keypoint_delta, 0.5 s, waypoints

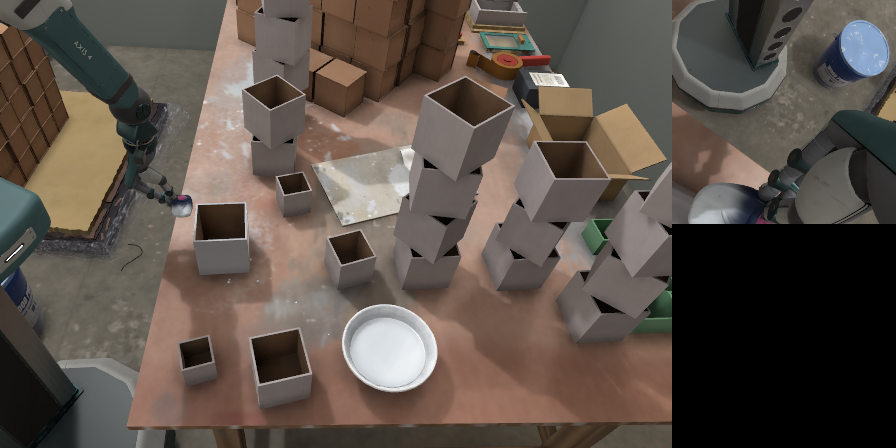R -307 810 777, 60 80 -3, -80 60 4, 0, tips 12 36 124, 23 45 124, 5 49 126. Base. Camera 1709, 6 74 67, 100 -8 0

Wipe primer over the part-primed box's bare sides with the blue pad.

R515515495500500500500500500t505517494i496492497m500493496 B500500500
